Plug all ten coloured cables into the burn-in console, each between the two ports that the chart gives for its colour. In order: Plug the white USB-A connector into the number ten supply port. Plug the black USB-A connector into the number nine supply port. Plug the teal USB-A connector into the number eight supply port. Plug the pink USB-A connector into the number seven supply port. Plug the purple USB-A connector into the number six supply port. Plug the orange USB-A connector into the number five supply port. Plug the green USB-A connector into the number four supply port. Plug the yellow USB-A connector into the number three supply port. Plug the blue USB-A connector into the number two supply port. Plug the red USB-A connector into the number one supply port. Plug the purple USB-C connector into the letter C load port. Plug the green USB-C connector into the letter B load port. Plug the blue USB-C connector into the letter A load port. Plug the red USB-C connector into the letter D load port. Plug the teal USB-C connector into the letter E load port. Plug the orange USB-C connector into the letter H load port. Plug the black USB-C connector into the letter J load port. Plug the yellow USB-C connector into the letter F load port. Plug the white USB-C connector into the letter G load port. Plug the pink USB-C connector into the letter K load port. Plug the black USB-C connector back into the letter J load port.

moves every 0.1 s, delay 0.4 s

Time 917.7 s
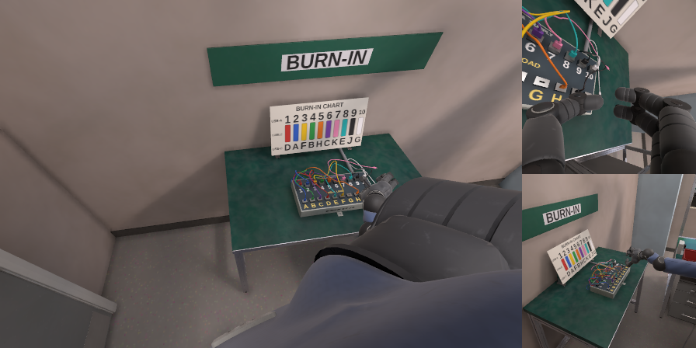C550 R625696401548556568565425516016t500480659i515518660m485518660e611668231 E465550

R518502516480497502500e486512549
R516505515482495506500
R514506514483494507500
R513507513484493506500
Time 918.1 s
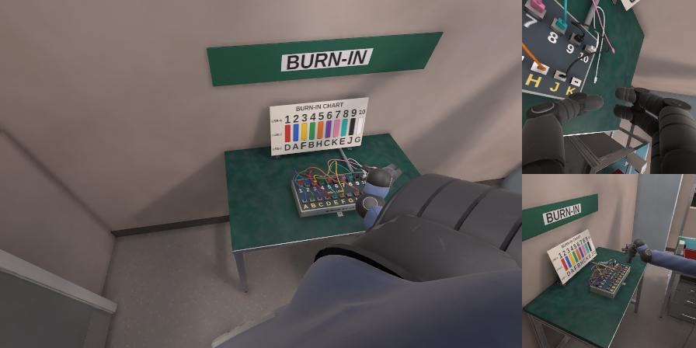C550 R634697407551572547560431540016t500480659i515518660m485518660e614671253 E465550

R513508513486492507500
R511511512489491509500e458512550
R507513512491491511500e458509551
R505514512492490511500e467503550
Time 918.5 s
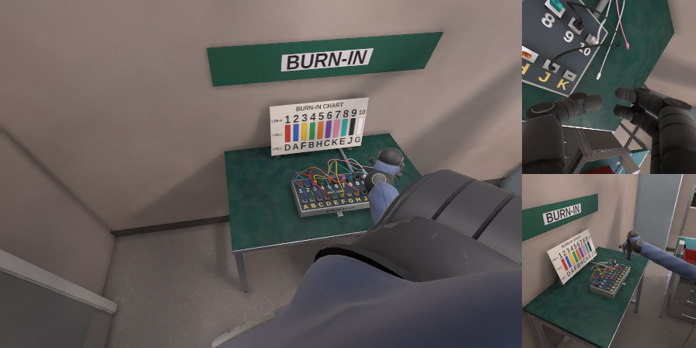C550 R640700412540586531561449561016t500480659i515518660m485518660e598680270 E465550

R506514512492490510500e477497548
R507516512493489511500
R507523512495488513500
R506529513497487515500
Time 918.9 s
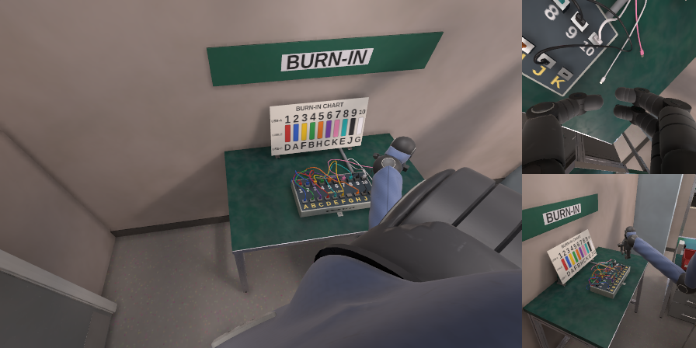C550 R644707418522595522557469576016t500480659i515518660m485518660e581684290 E465550

R504531511499489512500
R502530507500493507500
R500525502500497502500
R500515500
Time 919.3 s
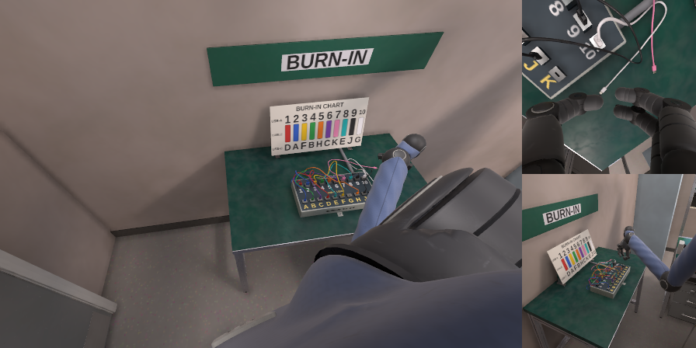C550 R646718423499599516546486588016t500480659i515518660m485518660e569681312 E465550

R500507498
R500502498
hold
hold
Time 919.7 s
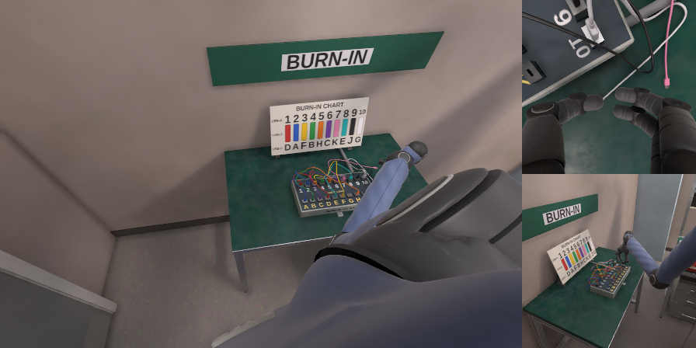C550 R647729425491598515541490591016t500480659i515518660m485518660e565678318 E465550

hold
hold
hold
R501497498
hold
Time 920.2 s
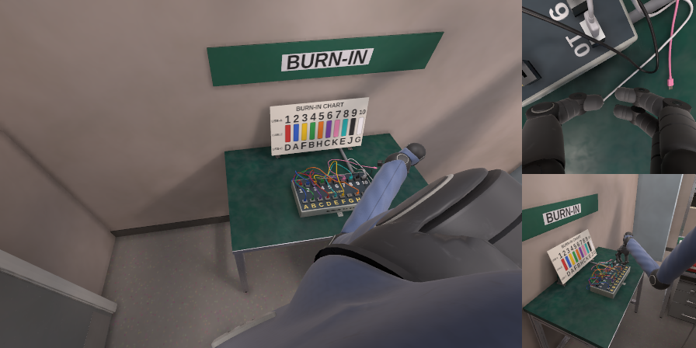C550 R647730425492598515541489591016t500480659i515518660m485518660e565679318 E465550

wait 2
R499499498
R499501498
R499504498
R499504498
R499504498
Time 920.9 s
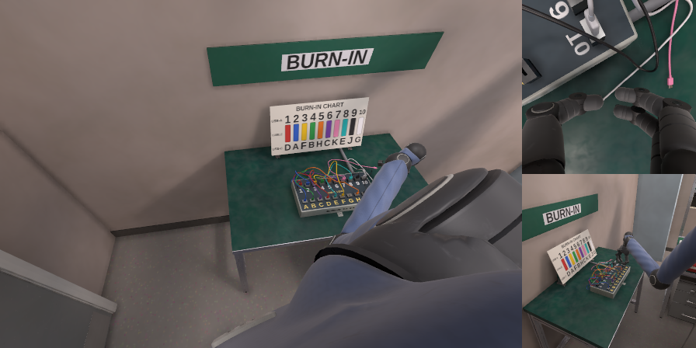C550 R647730425492598516541489591016t500480659i515518660m485518660e565679318 E465550

R499503498
R499503498
R500503498
R500503499
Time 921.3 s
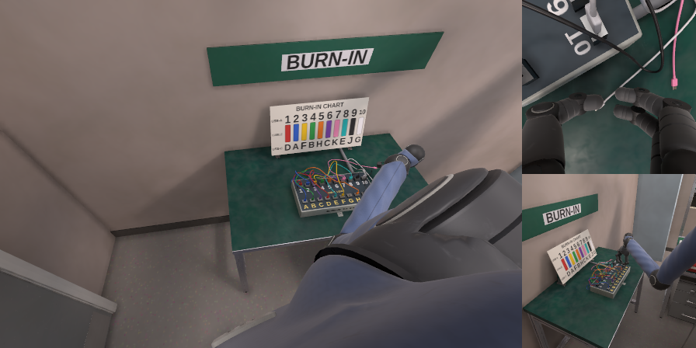C550 R647732425491598515541489591016t500480659i515518660m485518660e564679318 E465550

R500503499
R500503499
R500503499
R500498499
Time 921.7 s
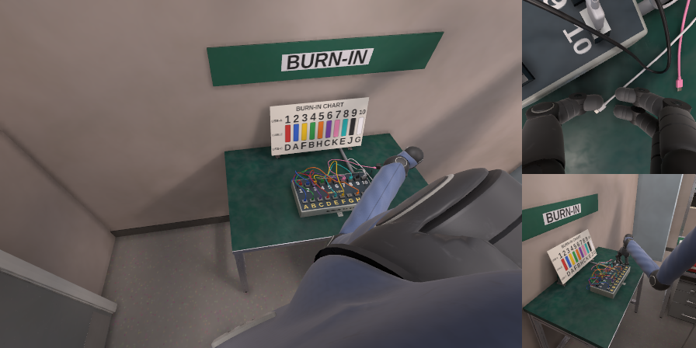C550 R646734425491598515541489591016t500480659i515518660m485518660e564679318 E465550

hold
hold
hold
hold
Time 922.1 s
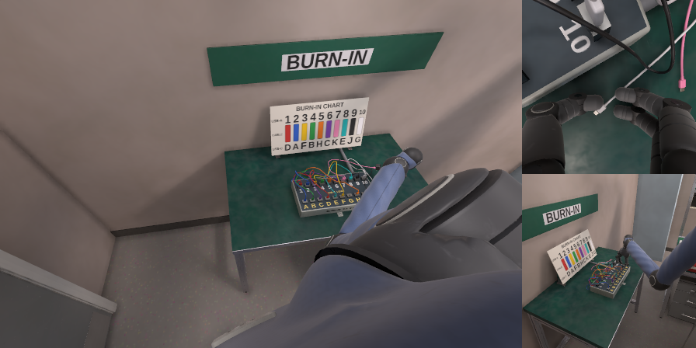C550 R647735425492598515541489591016t500480658i515518660m485518660e564679318 E465550

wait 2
R502498499500499501500
R505498500
R506499500499502500500
R506499500498504500500
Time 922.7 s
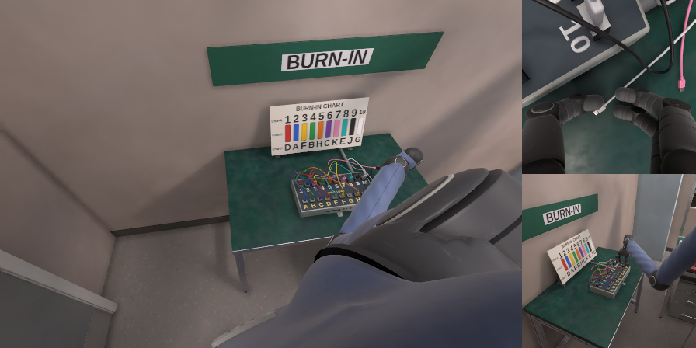C550 R647735425492598515541489591016t500480658i515518660m485518660e564679318 E465550

R505499499497506500500
R504499499498507499500
R504499499498507499500
R504499499498507499500
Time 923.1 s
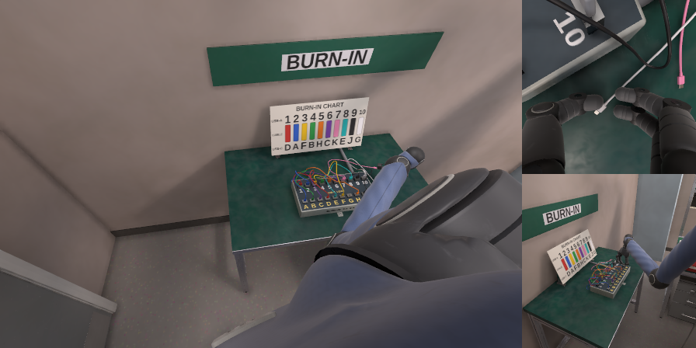C550 R649735425491599514543491590016t500480658i515518660m485518660e566678319 E465550

R504499499497507499500
R504498499497508499500m500501501
R504499499497509499500
R504499499498510499500
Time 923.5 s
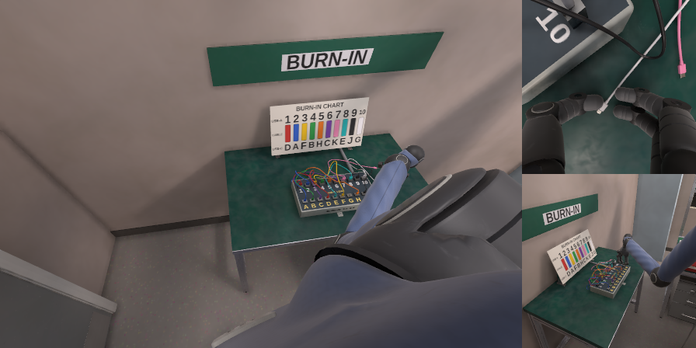C550 R651735425494599511552494585016t500480658i515518660m485518660e570678319 E465550

R504498499498509499500
R504498498498509499500
R504498498498509499500
R504499498498510498500
